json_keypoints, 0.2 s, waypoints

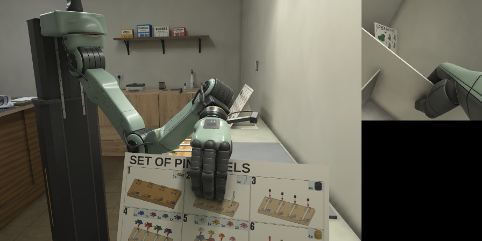R 787 -134 224, 18 -30 -94, 48 -80 35, 0, tips 20 46 148, 27 63 150, 6 63 149, -16 62 145. Base. Camera 1105 -573 498, -67 71 -22, 73 68 -2
{"arm": {"points": [766.2, -97.5, 336.1, 782.6, -125.7, 220.2, 792.2, -141.8, 227.2], "thumb": [19.7, 46.2, 148.2], "index": [27.2, 62.9, 150.3], "middle": [5.7, 63.0, 149.4], "ring": [-16.1, 62.0, 145.4]}, "base": [0.0, 0.0, 0.000]}

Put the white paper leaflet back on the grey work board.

{"arm": {"points": [768.0, -104.4, 358.5, 785.3, -131.9, 242.5, 795.0, -148.0, 249.5], "thumb": [21.7, 67.9, 139.3], "index": [26.1, 49.5, 144.6], "middle": [5.7, 58.9, 147.1], "ring": [-16.1, 60.4, 144.9]}, "base": [0.8, 0.0, 0.000]}
